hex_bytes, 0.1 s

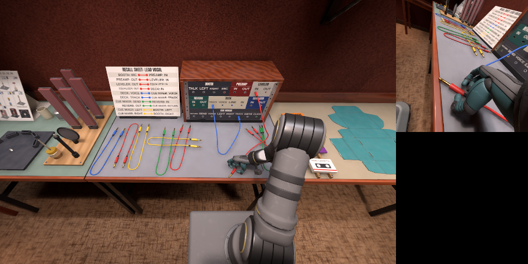R 180 706 366, -21 95 -24, -75 0 66, 13, tips 14 21 91, 14 58 92, 5 37 63. Base. Head 0 49. Camera 711, 0 75 66, 100 0 0

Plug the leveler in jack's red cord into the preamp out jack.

7FB7F7811800800800D56800800800800800800800800800800800800800800
